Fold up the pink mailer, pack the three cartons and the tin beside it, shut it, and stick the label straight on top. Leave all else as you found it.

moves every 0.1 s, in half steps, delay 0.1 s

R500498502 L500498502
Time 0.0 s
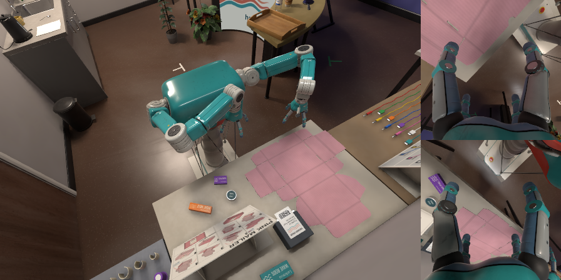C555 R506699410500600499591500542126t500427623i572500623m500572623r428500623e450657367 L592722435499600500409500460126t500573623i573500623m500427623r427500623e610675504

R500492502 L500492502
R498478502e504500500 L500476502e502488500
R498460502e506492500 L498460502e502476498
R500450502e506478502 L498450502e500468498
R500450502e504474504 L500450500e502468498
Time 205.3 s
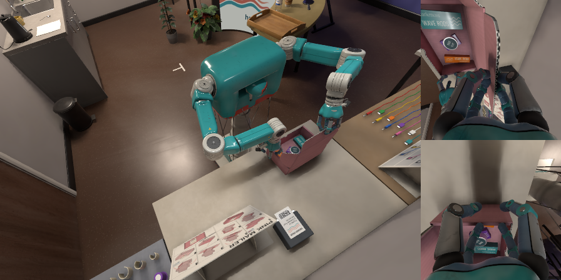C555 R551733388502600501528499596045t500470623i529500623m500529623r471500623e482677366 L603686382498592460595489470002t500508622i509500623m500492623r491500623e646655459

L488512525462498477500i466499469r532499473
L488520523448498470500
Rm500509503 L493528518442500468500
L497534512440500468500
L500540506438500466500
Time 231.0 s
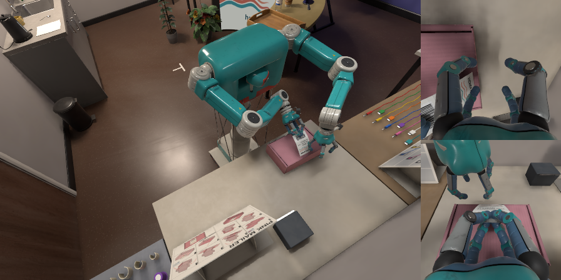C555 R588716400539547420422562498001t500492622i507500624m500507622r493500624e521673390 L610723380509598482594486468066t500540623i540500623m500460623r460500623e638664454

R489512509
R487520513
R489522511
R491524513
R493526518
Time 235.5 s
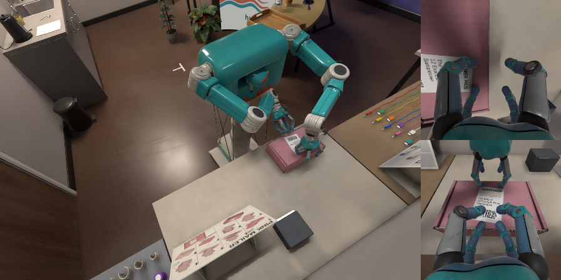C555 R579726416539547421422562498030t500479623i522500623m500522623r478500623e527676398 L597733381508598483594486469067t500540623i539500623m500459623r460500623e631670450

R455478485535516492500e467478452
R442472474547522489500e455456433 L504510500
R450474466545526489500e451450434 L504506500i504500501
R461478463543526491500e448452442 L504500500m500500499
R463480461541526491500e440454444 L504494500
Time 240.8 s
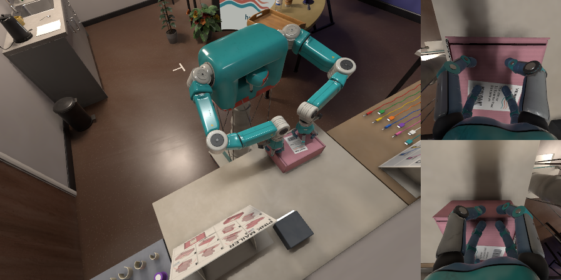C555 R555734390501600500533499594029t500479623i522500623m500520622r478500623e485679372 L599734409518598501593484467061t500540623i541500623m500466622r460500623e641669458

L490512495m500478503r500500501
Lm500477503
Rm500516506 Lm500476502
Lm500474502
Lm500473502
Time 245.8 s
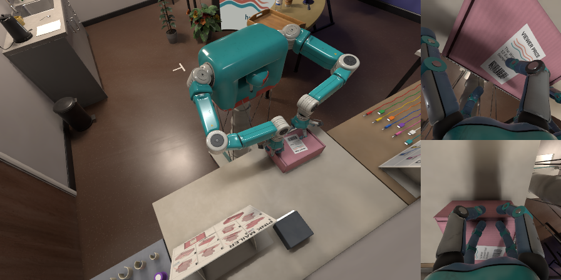C555 R555733390501600501533499594030t500479623i522500623m500522623r478500624e485679372 L590727413500600500530500405052t500539620i596500608m500473612r405500610e644665460

Lt500490494
Lt500493497
Lt500499501m500504498
Lt500499500i497500503m500511494r501500500
Lt500501500i500500501m500500499r498500498
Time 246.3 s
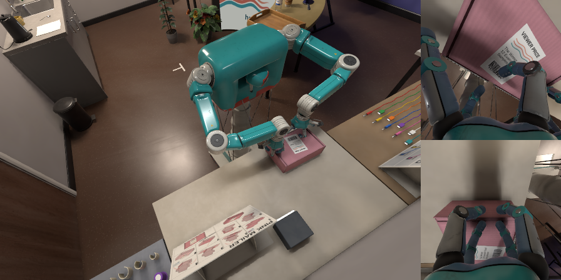C555 R555733390500600501533499594030t500479623i522500623m500522623r478500623e485679372 L590727413500600500530500405036t500526612i596500608m500476611r405500610e644665460

Lt500497498m500497501
Lt500498499r497500497
Li501500499r497500497
Lt500499500r497500497
Li502500498
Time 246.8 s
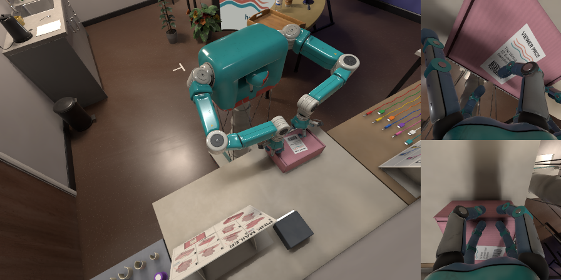C555 R555733390500600501533499594030t500479623i522500623m500522623r478500623e485679372 L590727413500600500530500405034t500524611i595500610m500476611r407500611e644665460

hold
Rr502500498
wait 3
Rr500500501 Li505500495r495500495
Rr499500501
hold
Rr499500501 Li505500495r495500495
hold
hold
Li501500499r495500495
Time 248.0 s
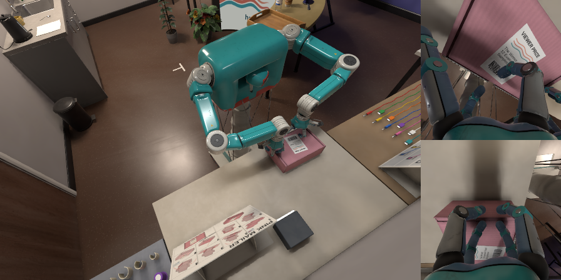C555 R555733390501600501533499594030t500479623i522500623m500522623r479500623e485679372 L590727413500600500530500405034t500524611i600500605m500476611r405500609e644665460

hold
Lr495500495
Lr495500495
Rr498500501
Lr498500497
L500502500r500500499
L502522502496500498500r502500501
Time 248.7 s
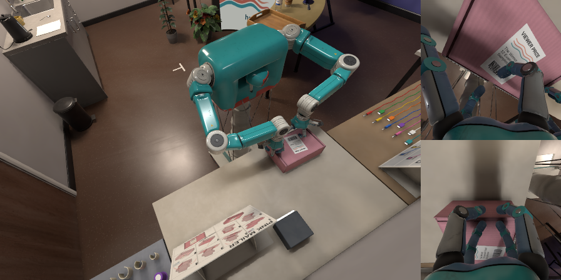C555 R555733390501600500533499594030t500479623i522500623m500522623r479500623e485679372 L590727413500600500530500405034t500524611i600500604m500476611r400500604e644665460

L502540502492500495500r500500501
L502538502r498500498
L502530502498500500500
Rr497500501 L500520500
L500514498r499500499
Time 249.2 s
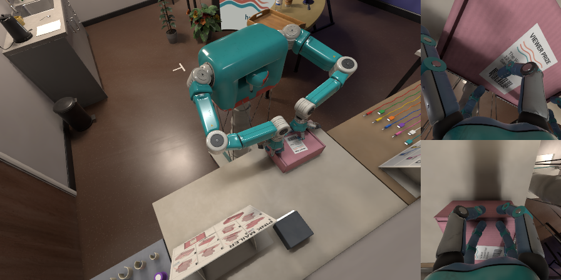C555 R555733390501600500533499594030t500479623i522500623m500522623r479500623e485679372 L590735413502600497530496405034t500524611i600500605m500476611r403500607e643670461

Rm500519505 L500510500
Rr497500502 L500508500
L500504500
hold
hold
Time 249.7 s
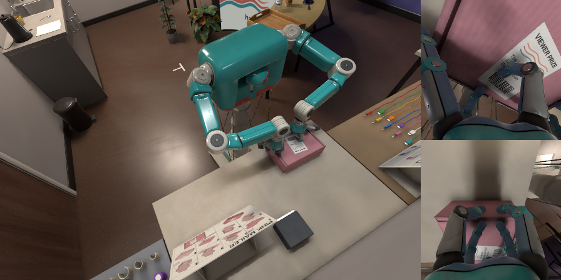C555 R555733390501600500533499594030t500479623i522500623m500522623r479500623e485679372 L590738413502600497530496405034t500524611i600500605m500476611r403500607e643671461

Rm500505501r495500502 L500502500
Rm500503501 L500506500
Rm500502501 L502506498
Rm500501500r494500502 L502506496
R498514502m500499500 L502506494t500501501
Rm500498500r494500503 L503506492
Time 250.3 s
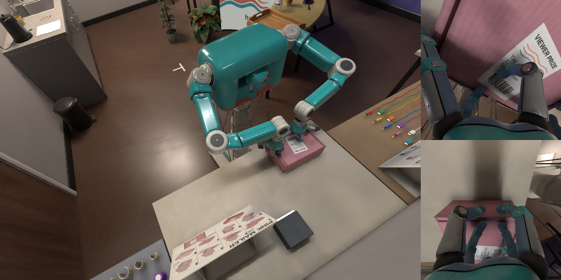C555 R555734390501600500534500594037t500479623i522500623m500528625r480500622e485679372 L590738412502600497530496405033t500523610i600500605m500476610r403500607e643672461

Rm500497500 L505506490
Rm500496499r493500503 L505506488
Rm500495499 L505506488
Rm500494499r492500504 L505506488
Rm500494499r492500504 L507506486m500503501
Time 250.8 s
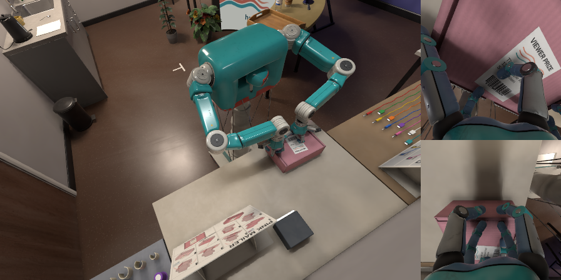C555 R555734390501600499534500594034t500479623i522500623m500526624r480500622e485679372 L590738411501600497530497405035t500522610i600500605m500474610r403500607e642671460

Rm500495499 L507506486
Rm500498499r491500504 L505506488m500507500
Rr494500503 L502506494t500501501m500505500
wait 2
R498514502 L502504494t500500501m500506500
hold
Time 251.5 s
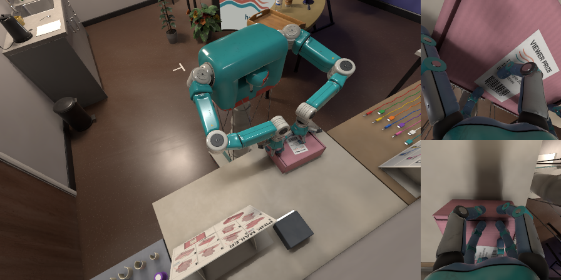C555 R555734390501600499534501594029t500479623i522500623m500521623r479500623e485679372 L591738409501600497530497405037t500523610i600500605m500473610r403500607e642671460

R496514502 L502502494
Rm500501500r493500503 L502500494
L503498492
L503496492
R496514502 L502496494
Rr492500503 L502494496
L502492496
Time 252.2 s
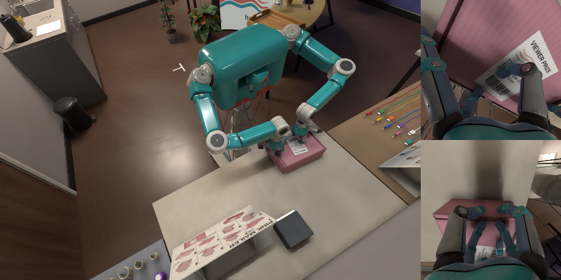C555 R555734390502600499534500594030t500479623i522500623m500521623r479500623e485679372 L591738409502600497530497405036t500523611i600500605m500474612r403500607e642671459

L502492494
L500492496
Rr491500504 L500492498
Rm500501501
L500496500
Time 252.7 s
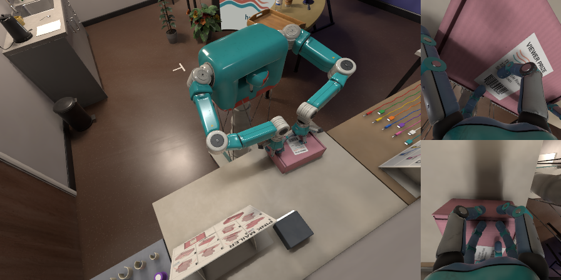C555 R555734390501600499534500594030t500479623i522500623m500522623r479500622e485679372 L592736408502600497530496405031t500523611i600500605m500478610r403500607e642670459

hold
hold
Rr490500504 L502496500
L504494500500494500500
Rr490500505 L504492502498466502500
L504490502498436504500
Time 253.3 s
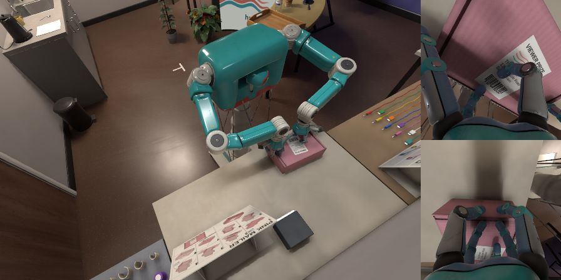C555 R555734390501600499534500594030t500479623i522500623m500521623r479500622e485679372 L592735408502600496535496406031t500523611i600500605m500479610r403500607e642670459

L506490504500424504500
Rr489500505 L508488507500422504500
L507492511500420504500
L505496512500420504500
Rm500501501r488500504 L501502512500420502500e503512508
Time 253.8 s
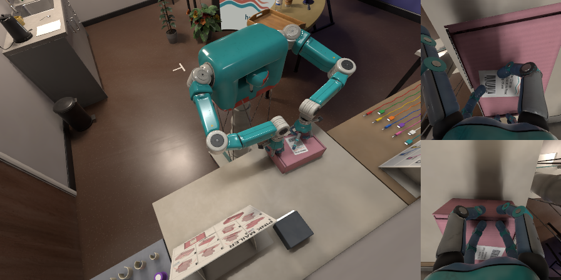C555 R556734390502600499534500594030t500479623i522500623m500522623r480500623e485679372 L594733410501600497588498453031t500523611i600500605m500479610r403500607e644673462

L499502508500420502500
L500502506500420504500
Rr487500504 L500500506500426504500
L500500504500454502500
hold
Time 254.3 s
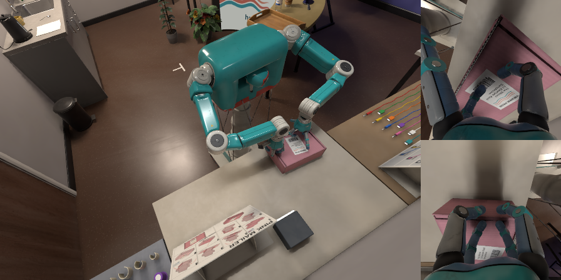C555 R555734390502600499534500594030t500479623i522500623m500522623r479500623e485679372 L594734412501600497598500522031t500523611i600500605m500479610r403500607e644677465

hold
Rr486500504
Lm500506502
Rm500502500
Lm500506502
Lm500507500
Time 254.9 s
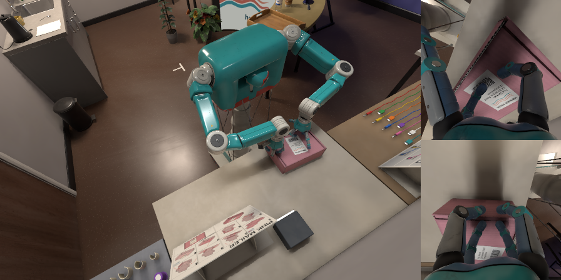C555 R555734390501600499534500594030t500479623i522500623m500522623r479500623e485679372 L594734412501600497597500525027t500523611i600500605m500483612r403500607e644678465

Rr485500504 Lm500508498
Lm500508497
Rm500501501 Lm500509497
Lm500508496
Rr485500505 Lm500508496
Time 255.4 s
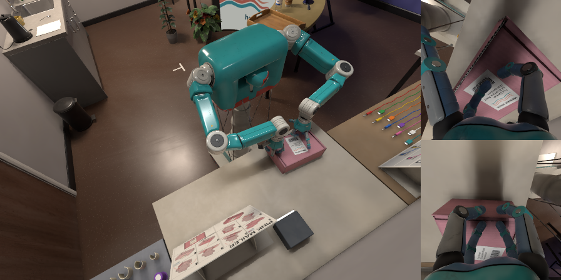C555 R555734390501600499534500594030t500479623i522500623m500522623r479500622e485679372 L594734412501600497597500525016t500523611i600500605m500493610r403500607e644678465

Lm500508495
Lm500508496
Lm500508495
Lm500508495
Lm500507495
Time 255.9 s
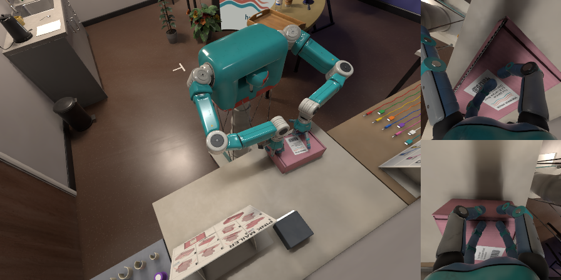C555 R555734390501600499534500594030t500479623i522500623m500522623r479500623e485679372 L594734412501600497597500525005t500523611i600500605m500505604r403500607e644678465

L500506500m500507494
Rr484500505 L500514500m500507494
L500516500
L500514500
L500512500
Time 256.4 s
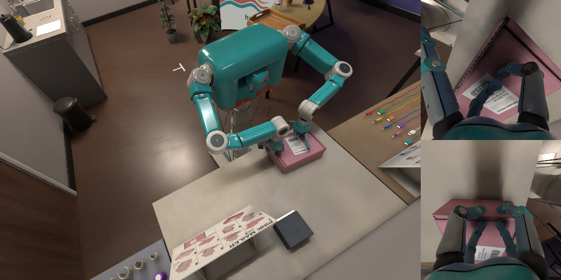C555 R555734390501600499534500594030t500479623i522500623m500522623r479500623e485679372 L594737412501600497597500525000t500523611i600500605m500514596r403500607e644679465

L500510500
hold
Rm500501501 L498504500
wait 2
L496504498
Rr484500505 L492506497
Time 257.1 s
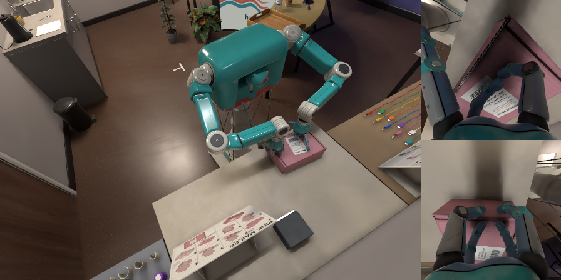C555 R555734390501600499534500594030t500479623i522500623m500522623r478500623e485679372 L594738412501600497597499525000t500522610i600500605m500515595r403500607e643680465

L490506497
L488504497
L490504499
L490504499
Rr483500505 L490504499
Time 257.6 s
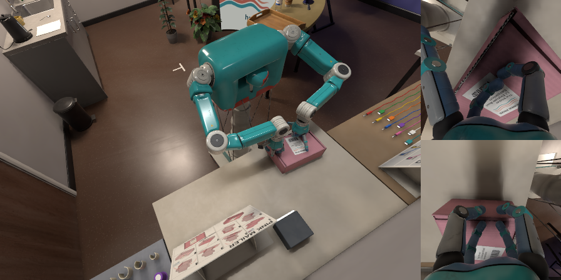C555 R555734390501600499534500594030t500479623i522500623m500522623r478500623e485679372 L592739412502600497597499525000t500523609i600500605m500515595r403500607e642680464

L490504497
L490504497
Rr483500506 L492504499
L492504499
L492504499
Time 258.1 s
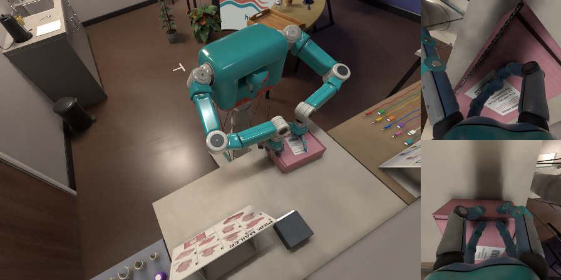C555 R555734390501600499534500594030t500479623i522500623m500522623r479500623e485679372 L590739411502600497597499525000t500523609i600500605m500515595r403500607e641680463

hold
Rr482500505
Rm500499499
hold
Rr482500504
L494506500
L492506499
L490506499
L488506497500500502500
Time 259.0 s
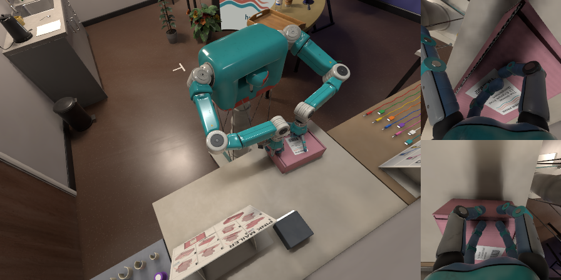C555 R555734390501600499534501594030t500479623i522500623m500522623r479500623e485679372 L590738411502600497597499525000t500525610i600500605m500515595r403500607e640680463

L488506497
L488508497
Rr482500504 L488508497
hold
Rm500500501
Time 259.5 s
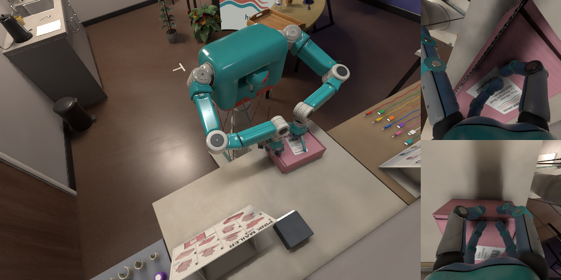C555 R555734390501600499534501594030t500479623i522500623m500522623r478500623e485679372 L589738411503600497597498525000t500528611i600500605m500515595r403500607e640680462

Rr482500505
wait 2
Rr482500505 L490506499
hold
Rm500501500 L490504499
hold
L490502499
hold
L492500499
hold
L492500499
hold
L492498499
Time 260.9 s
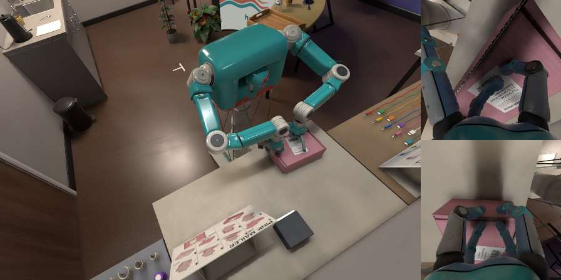C555 R555734390501600499534500594030t500479623i522500623m500522623r478500623e485679372 L588738411502600497597499525001t500529613i600500605m500515595r403500607e640680462

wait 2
L492498499
L492496497
Rm500500501
L490494497
hold
L492492497
hold
L492492497
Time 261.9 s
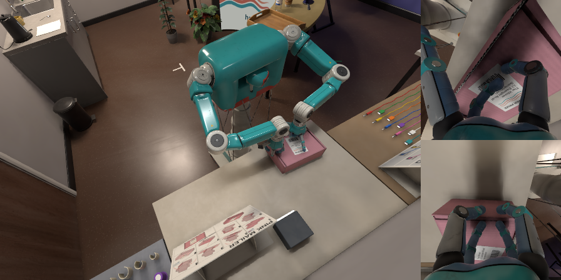C555 R555734390501600499534500594030t500479623i522500623m500522623r478500623e485679372 L588737410502600497597499525002t500531615i600500605m500515595r403500607e640680461

Rr481500506
hold
hold
Rr481500505 L492496497
Rm500501500 L492494497
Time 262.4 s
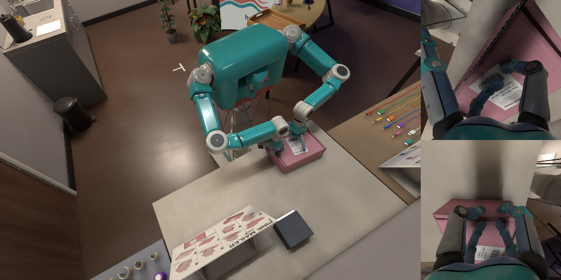C555 R555734390501600499534500594030t500479623i522500623m500522624r479500624e485679372 L588736410502600497597499525002t500531615i600500605m500515595r403500607e640680461

L492492497
Rm500501499
Rm500500499 L494494500
L494494500
hold
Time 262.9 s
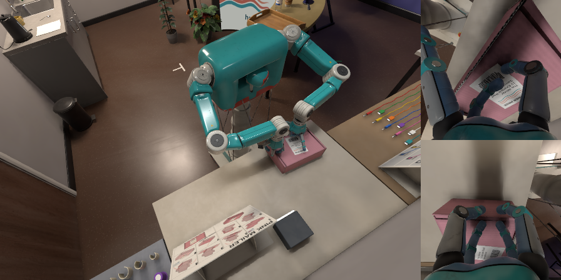C555 R555734390501600499534501594030t500479623i522500623m500522623r479500624e485679372 L588735410502600497597499525002t500530614i600500605m500515595r403500607e640679461

L494496498
hold
hold
Rr481500504
hold
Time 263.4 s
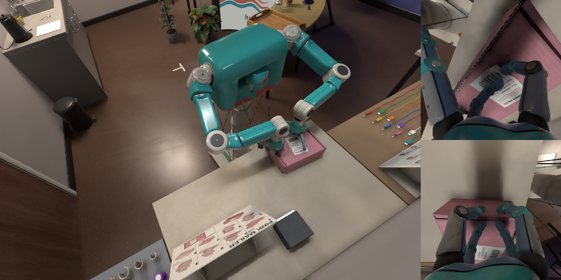C555 R555734390501600499534501594030t500479623i522500623m500522623r479500624e485679372 L588735410502600497597499525001t500529613i600500605m500515595r403500607e640679461

Rr480500504
L492496497
L492494497
L492494497
L494494498
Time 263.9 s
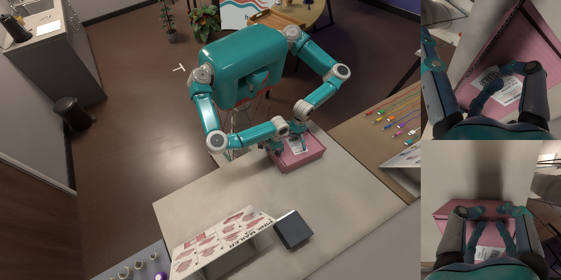C555 R555734390501600499534501594030t500479623i522500623m500522623r478500623e485679372 L587734410502600497597499525000t500527612i600500605m500515595r403500607e640678461

Rm500500501 L494494496
Rr481500505 L496494496
L496496496
L498496494
L498496496
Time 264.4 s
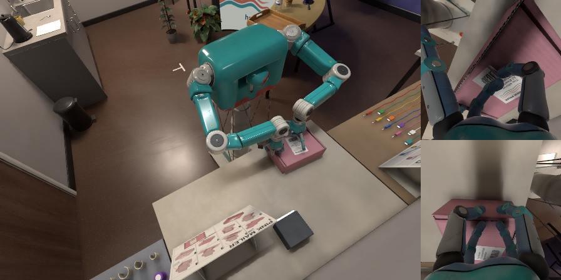C555 R555734390501600499534500594030t500479623i522500623m500522623r478500623e485679372 L586732410501600497597499525000t500523611i600500605m500515595r403500607e639678460

hold
Rm500499500
hold
Lt500492500i496500504m500489508r501500501
Rr482500505 Lt500501500m500464516
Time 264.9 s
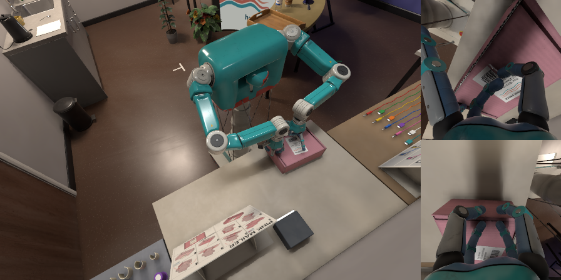C555 R555734390501600499534500594030t500479623i522500623m500522623r478500623e485679372 L586732410501600497597500525000t500523611i600500605m500515595r403500607e639678460

L500498498m500466514
hold
L498498498m500485503
hold
L498500500
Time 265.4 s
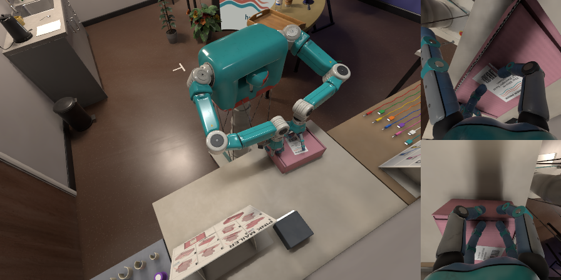C555 R555734390501600499534500594030t500479623i522500623m500522623r478500623e485679372 L586732409501600497597500525031t500524611i597500608m500479611r404500608e639678459

hold
hold
hold
L498500498
hold
